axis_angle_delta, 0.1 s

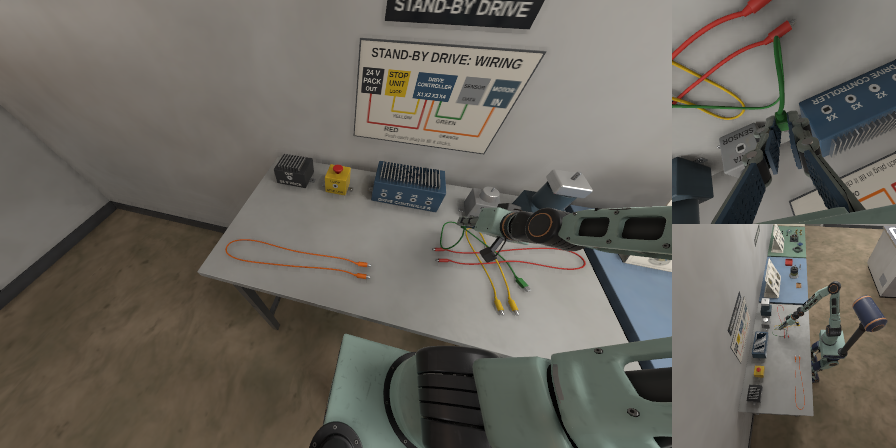R 497 -122 110, 63 16 -76, 0 98 20, 12. Base. Camera -8 154 642, 59 16 -79, 25 -97 0

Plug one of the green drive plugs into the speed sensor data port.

position: -0.3 0.8 -1.5; rotation: -1.00 -0.09 -0.04 6.0; gripper: 0.0
